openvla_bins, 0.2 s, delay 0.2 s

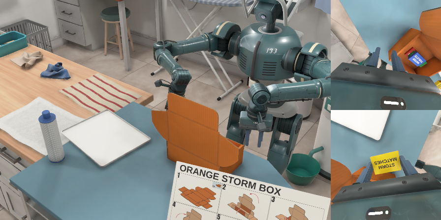R 13 29 1690, -24 77 59, 22 -55 81, 73. L 321 120 1447, 3 83 56, -97 -10 21, 32. Base. Camera 1086, -4 -83 -55

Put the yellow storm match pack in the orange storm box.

156 142 106 130 148 142 162 128 128 128 128 128 128 75 128 128 128
